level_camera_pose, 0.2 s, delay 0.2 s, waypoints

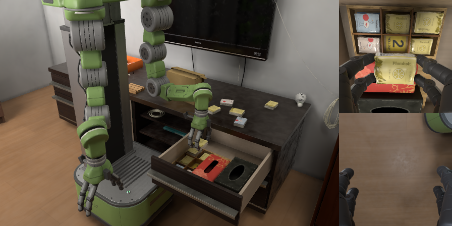R -230 726 754, 0 100 0, 59 0 80, 126, tips 18 -74 147, 18 74 147, -18 74 147, -18 -74 147. L 140 777 1159, 0 100 0, 59 0 81, 63, tips 18 39 147, 18 -40 147, -18 -40 147, -18 40 146. Base. Camera 1271, 0 47 88, 100 0 0
R443682439500600500559500580126t500500500i500500500m500500500r500500500 L535694540500600500559500581063t500500500i500500500m500500500r500500500 B500500500

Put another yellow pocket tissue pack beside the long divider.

R443681439500600500559500580126 L534702540500600499559500581060t500498500i500502500m500503500r500498500
